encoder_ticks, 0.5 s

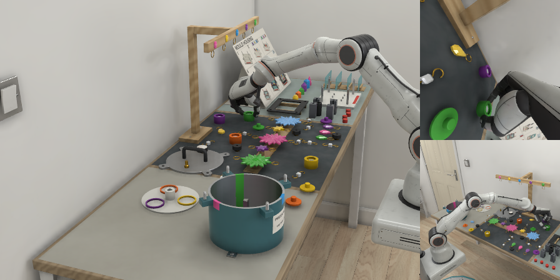R joints 25 48 65 -32 24 -21, 812 -415 34, -1 -56 -83, 100 -1 0, 21, tips 21 36 176, 22 95 178, 9 62 95, -14 58 85, -30 58 77. Torso joints 374. Base. Camera -49 1576 790, 43 -82 -37, -89 -45 -3
2332,2597,2788,1681,2321,1806,21,21,36,176,22,95,178,9,62,95,-14,58,85,-30,58,77,374,0,0,2048

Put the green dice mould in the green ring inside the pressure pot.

2304,2488,2870,1687,2354,1779,6,23,50,174,24,81,174,9,62,89,-15,59,80,-30,59,73,374,0,0,2048
